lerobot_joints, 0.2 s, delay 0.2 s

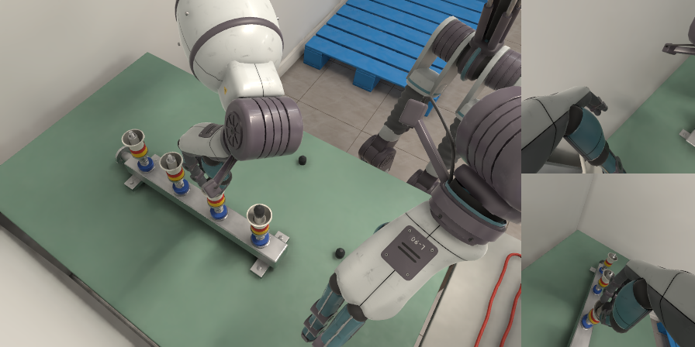R joints 104 23 -102 90 69 -109 149, 727 -94 187, 0 0 -100, 12 -99 0, 12, tips 22 37 153, 34 70 155, 8 70 154. L joints 66 43 -34 112 43 -95 39, 730 243 322, 0 0 -100, -100 0 0, 119, tips 21 13 152, 30 -130 154, 6 -130 154. Torso joints 523. Base. Camera 900 272 794, -35 -43 -83, -77 64 -2
{"right_j1.pos": 104.1, "right_j2.pos": 23.0, "right_j3.pos": -101.8, "right_j4.pos": 90.1, "right_j5.pos": 69.1, "right_j6.pos": -109.5, "right_j7.pos": 149.3, "right_grip.pos": 10, "right_thumb_x.pos": 21.6, "right_thumb_y.pos": 37.4, "right_thumb_z.pos": 153.2, "right_index_x.pos": 34.1, "right_index_y.pos": 70.5, "right_index_z.pos": 154.8, "right_middle_x.pos": 8.4, "right_middle_y.pos": 69.9, "right_middle_z.pos": 154.3, "left_j1.pos": 65.9, "left_j2.pos": 43.1, "left_j3.pos": -33.9, "left_j4.pos": 111.6, "left_j5.pos": 42.5, "left_j6.pos": -94.8, "left_j7.pos": 39.2, "left_grip.pos": 100, "left_thumb_x.pos": 21.3, "left_thumb_y.pos": 13.5, "left_thumb_z.pos": 151.9, "left_index_x.pos": 30.0, "left_index_y.pos": -129.6, "left_index_z.pos": 153.6, "left_middle_x.pos": 5.8, "left_middle_y.pos": -130.1, "left_middle_z.pos": 154.5, "t1.pos": 523.2, "forward.pos": 0.0, "left.pos": 0.0, "turn_left.pos": 0.0}

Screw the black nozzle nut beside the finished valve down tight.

{"right_j1.pos": 108.8, "right_j2.pos": 31.0, "right_j3.pos": -108.5, "right_j4.pos": 103.8, "right_j5.pos": 53.8, "right_j6.pos": -88.9, "right_j7.pos": 117.9, "right_grip.pos": 23, "right_thumb_x.pos": 21.1, "right_thumb_y.pos": 31.5, "right_thumb_z.pos": 152.6, "right_index_x.pos": 34.0, "right_index_y.pos": 79.9, "right_index_z.pos": 154.7, "right_middle_x.pos": 8.3, "right_middle_y.pos": 81.6, "right_middle_z.pos": 154.0, "left_j1.pos": 65.9, "left_j2.pos": 43.1, "left_j3.pos": -33.9, "left_j4.pos": 111.5, "left_j5.pos": 42.5, "left_j6.pos": -94.7, "left_j7.pos": 39.2, "left_grip.pos": 100, "left_thumb_x.pos": 21.3, "left_thumb_y.pos": 13.5, "left_thumb_z.pos": 151.9, "left_index_x.pos": 30.0, "left_index_y.pos": -129.5, "left_index_z.pos": 153.6, "left_middle_x.pos": 5.8, "left_middle_y.pos": -130.1, "left_middle_z.pos": 154.5, "t1.pos": 523.6, "forward.pos": -0.1, "left.pos": -0.1, "turn_left.pos": 0.0}
